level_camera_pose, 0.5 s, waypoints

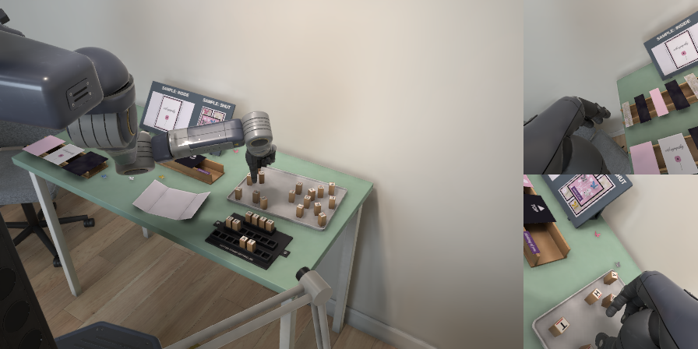R -18 725 1042, -1 100 -1, 8 1 100, 11, tips 15 28 124, 15 66 125, 6 43 74, -10 40 66, -21 39 59. L -679 480 1219, 0 100 0, -30 0 -95, 96, tips 15 12 123, 21 -106 124, 4 -106 125, -13 -107 122, -28 -104 102. Base. Camera 801, 0 57 82, 100 0 0
R496681511499600499508501600011t500500500i500500500m500500500r500500500l500500500 L330620555500600500470500405096t500500500i500500500m500500500r500500500l500500500 B500500500

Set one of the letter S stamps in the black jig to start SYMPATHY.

R500685526499600500487500599012t500499500r500501500l500500498
